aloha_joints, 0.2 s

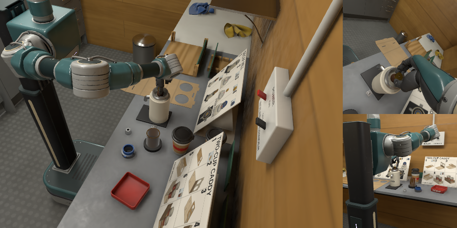R joints 107 21 -115 88 -37 54 111, 487 77 189, -1 -1 -100, -39 92 0, 15, tips 16 31 124, 24 61 125, 5 61 125, -10 40 64, -21 39 58. Torso joints 690. Base. Camera 689 -745 912, -12 68 -72, 96 25 8
[1.861, 0.362, -2.004, 1.528, -0.645, 0.949, 1.937, 0.16, 0.016, 0.031, 0.124, 0.024, 0.061, 0.125, 0.005, 0.061, 0.125, -0.010, 0.040, 0.064, -0.021, 0.039, 0.058, 0.690, 0.000, 0.000, 0.000]

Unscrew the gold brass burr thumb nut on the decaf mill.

[1.800, 0.298, -1.937, 1.396, -0.635, 1.181, 1.693, 0.00, 0.017, 0.053, 0.116, 0.022, 0.049, 0.121, 0.005, 0.048, 0.120, -0.010, 0.040, 0.061, -0.020, 0.040, 0.055, 0.690, 0.000, 0.000, 0.000]
